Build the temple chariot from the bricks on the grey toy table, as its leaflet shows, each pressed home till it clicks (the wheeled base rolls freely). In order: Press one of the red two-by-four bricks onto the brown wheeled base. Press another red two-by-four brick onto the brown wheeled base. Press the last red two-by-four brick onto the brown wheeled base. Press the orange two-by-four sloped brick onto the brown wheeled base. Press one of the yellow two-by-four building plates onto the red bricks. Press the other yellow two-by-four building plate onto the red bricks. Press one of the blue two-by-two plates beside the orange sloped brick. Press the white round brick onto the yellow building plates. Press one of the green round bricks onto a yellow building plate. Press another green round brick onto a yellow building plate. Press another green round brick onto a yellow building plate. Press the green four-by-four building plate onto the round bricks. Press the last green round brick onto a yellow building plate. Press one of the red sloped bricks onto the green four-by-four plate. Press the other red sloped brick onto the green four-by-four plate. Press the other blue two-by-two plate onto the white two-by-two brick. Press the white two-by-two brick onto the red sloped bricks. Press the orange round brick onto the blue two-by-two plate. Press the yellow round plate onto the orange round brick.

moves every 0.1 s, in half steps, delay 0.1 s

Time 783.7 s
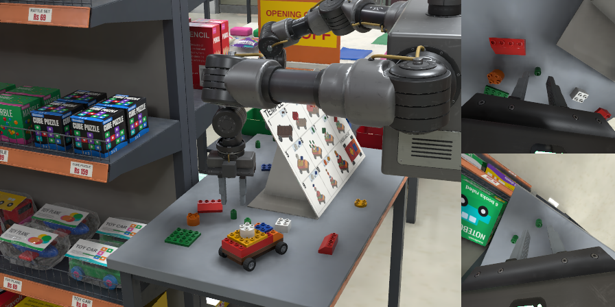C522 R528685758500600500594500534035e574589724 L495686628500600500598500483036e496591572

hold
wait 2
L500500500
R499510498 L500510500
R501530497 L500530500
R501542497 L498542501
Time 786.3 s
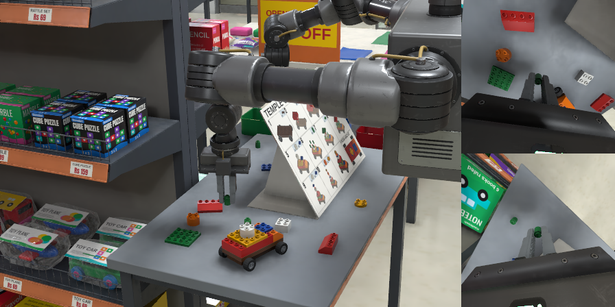C522 R530678747500600501588500548014e582582727 L491678614499600501599501485014e487586558

R505490468498432501500 L505472391499494498500e468460401
R504490471500434500500 L521472393499494498500
R504490471500432500500e510488503 L536472394
R504492471500434500500e512504504 L548480402497496499500
R503492475500434500500 L547488417498494501500
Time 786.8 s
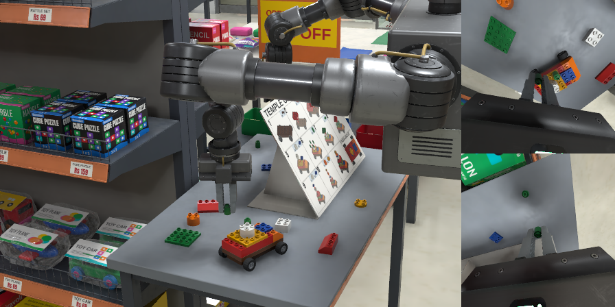C522 R531675738500600500546500589014e585578728 L493671587500600501599500490014e480576534

R502492478500440500500 L543498434
R503496486498460501500 L531516452499496498500
L516524470
L508520486
R498500501500500500500
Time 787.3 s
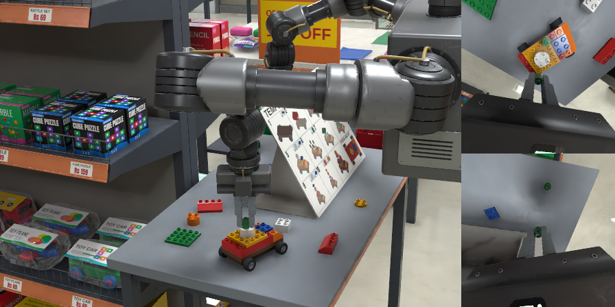C522 R532674734499600500507500600014e587577729 L502672572500600500600500493014e478578522

hold
L500500500
hold
hold
hold
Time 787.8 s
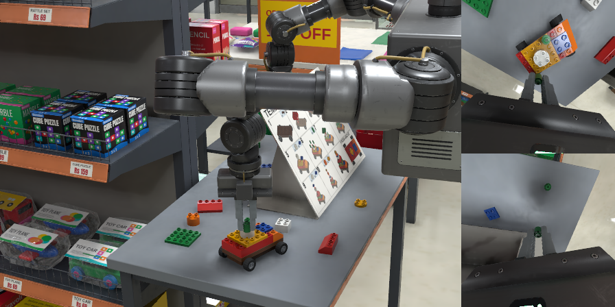C522 R532674734499600500507500600014e587577729 L502673572500600500600500493014e478578522

hold
hold
L501518502
L499536503
L499534503
L496518501
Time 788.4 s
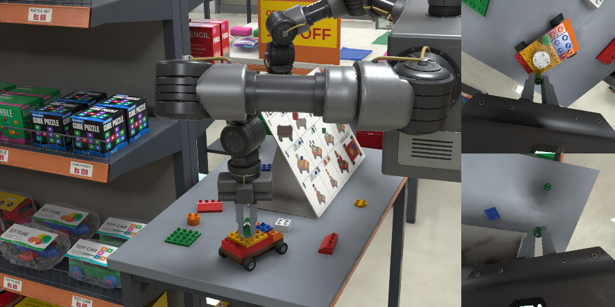C522 R532674734499600500507500600014e587577729 L502676572500600500600500493014e478581523

L500508500
L500508500
L500510500e500500504
L500514500
L500512500
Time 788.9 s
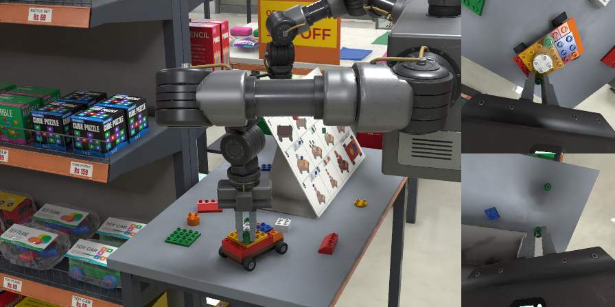C522 R532674734499600500507500600014e587577729 L502679572500600500600500493014e478584523

hold
hold
hold
L500506500
L500502500
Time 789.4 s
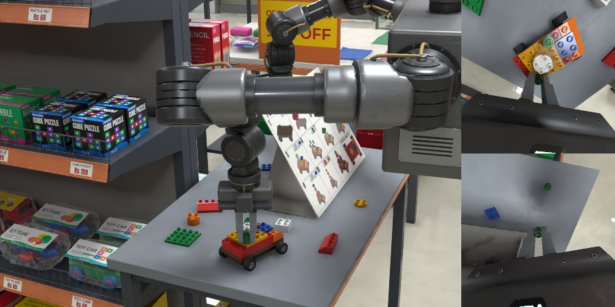C522 R532674734499600500507500600014e586577729 L502680572500600500600500493014e478584524

hold
L500500500500500500512
hold
hold
hold
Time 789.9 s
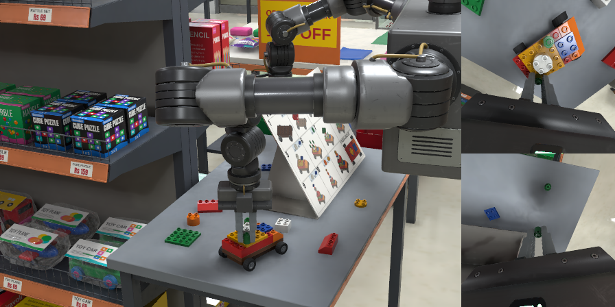C522 R532674734499600500507500600014e586577729 L502680572500600500600500493017e478583524

hold
hold
R491488476 L500472500
R480476450 L494444500
R469462424 L464432507
R463456409 L432440512
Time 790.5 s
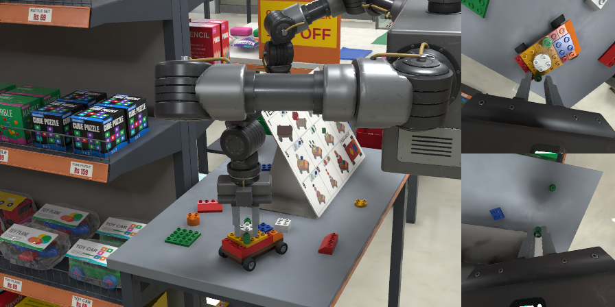C522 R530672729499600500507500600014e585576728 L502675573500600500600500493026e478580523

R459454400 L404458518
R458456398 L389474524
R458456398499500498500e442468467 L385484525
R460454396e437462460 L383486526e503486525
R461454393e436452452 L383486524e504486537
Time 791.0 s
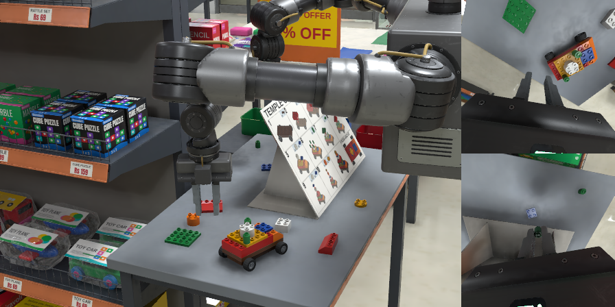C522 R520661705499600500507500600014e574570723 L479665577501600500600499493026e479572521

R463456394e437454449 L386486523
R464460392e439460447 L397488523
R464462392 L413490519
R466466389 L431494516
R469470387e440462429 L450494511
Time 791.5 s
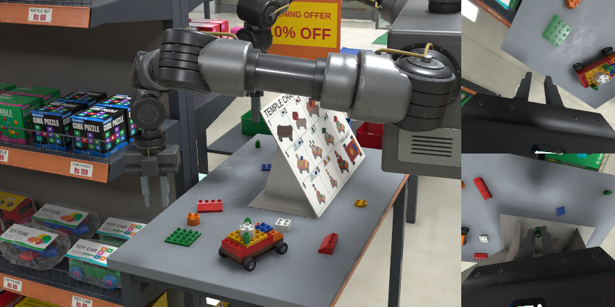C522 R512651681500600500507500600014e559559710 L454662582501600500600499493026e480570533

R477476385e443462424 L472496506
R480480383e444474423
R485488379e444492423
R487494378e446498420
R491500381e449502419
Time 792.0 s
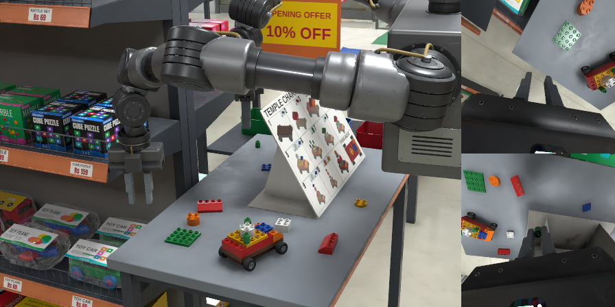C522 R505644649500600500507500600014e544553691 L446661584500600500600500493026e481571538

R495506382e452504416
R501510382
R506516382
R508522383
R511526384
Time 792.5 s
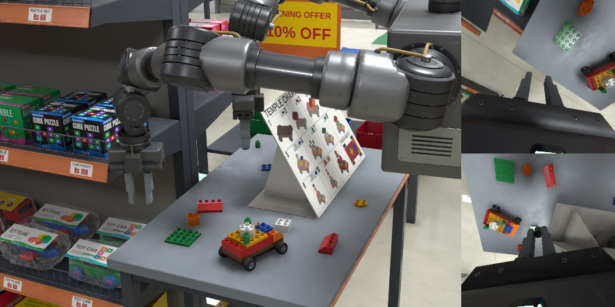C522 R504646619500600500507500600014e532554669 L446661584500600500600500493026e481571538

R518532386
R522540391
R522552397
R520564407
R515572428
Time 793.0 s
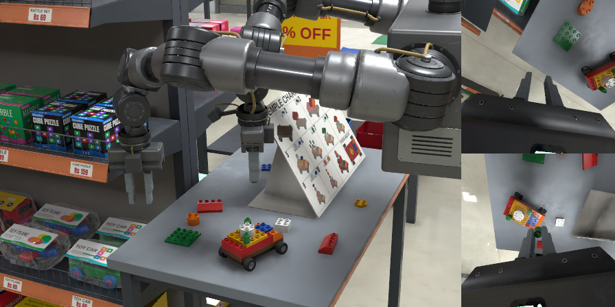C522 R508655591500600500507500600014e525563645 L446661584500600500600500493026e481571538

R511572451
R506560476
R503548490
R501526497
hold
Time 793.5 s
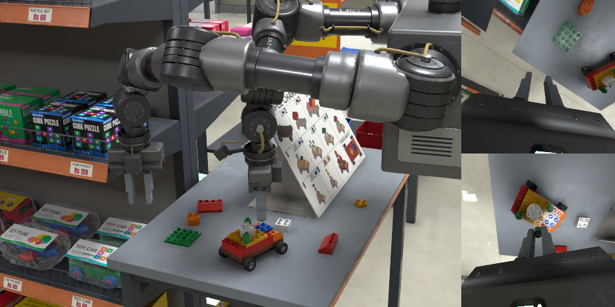C522 R511671580500600500507500600014e523575633 L446661584500600500600500493026e481571538

R500500500
hold
hold
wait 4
R503516501
R503532501
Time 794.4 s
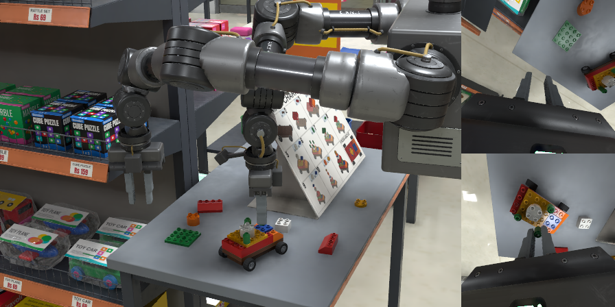C522 R511673580500600500507500600014e523577633 L446661584500600500600500493026e481571538

R504532500500498500500
R502518499
R500508500
R500508500
R500512500
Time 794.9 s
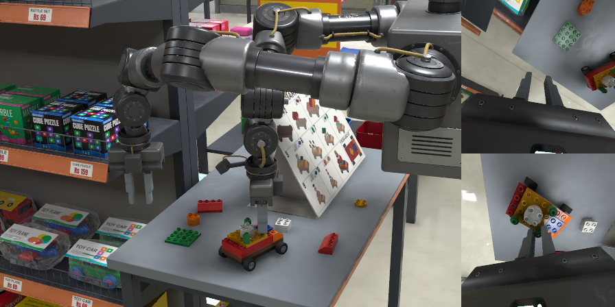C522 R511679580500600500506500600014e522581633 L446661584500600500600500493026e481571538

R500514500
R501512502
hold
hold
hold
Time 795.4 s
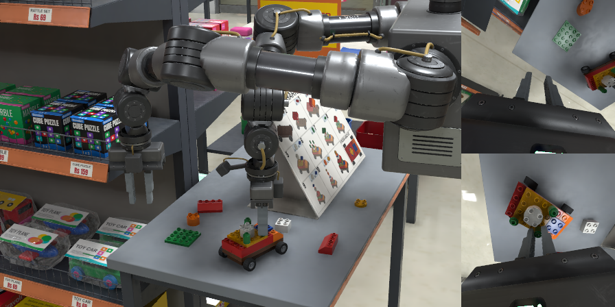C522 R511680580500600500506500600014e522582633 L446661584500600500600500493026e481571538

R500506500
R500502500
R500500500
R501500502500500500512 L500500500
hold
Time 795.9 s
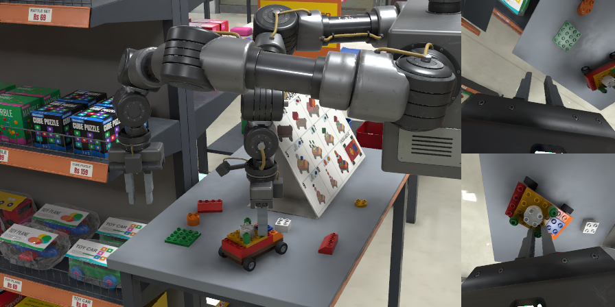C522 R511680580500600500506500600014e522582632 L446661584500600500600500493026e481571538

hold
R500498500
hold
hold
hold
R501474502
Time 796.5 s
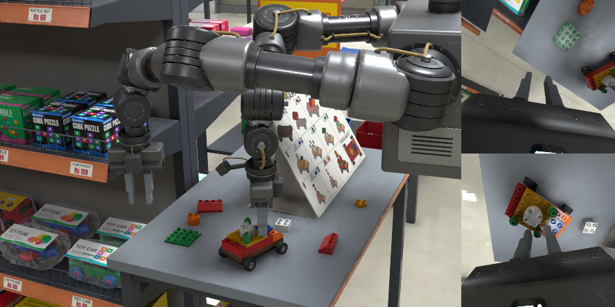C522 R511679580500600500506500600026e522581633 L446661584500600500600500493026e481571538

R497450510500502500509
R484450541500504500500
R472472577500508500500
R462490602500518500500
R459502610500528500500
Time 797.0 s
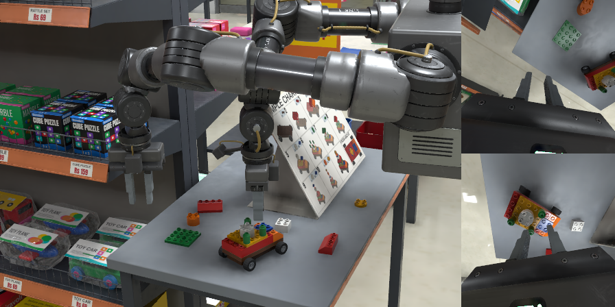C522 R509671587500600500509500600035e522575640 L446661584500600500600500493026e481571538

R461508610500536500500
R465510608500540500500 L503502501500500500540
R468510607500540500500 L514514514500506500540
R472510610500540500500 L529528532500514500540
R479510611500540500500 L545542549500522500540
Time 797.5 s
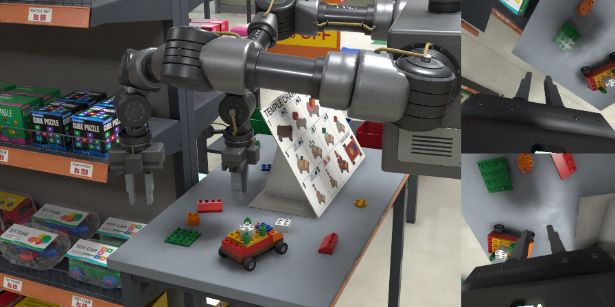C522 R499673614500600500537500593035e525577663 L446662585500600500600500492031e481572538

R484510613500540500500 L555550558500524500539
R489508611500540500500e531502574 L561556562500526500500
R494506612500540500500e534500571 L561558562500526500500
R500504610502540499500 L548556552500524500500
R503506613502540499500 L537556539500524500500
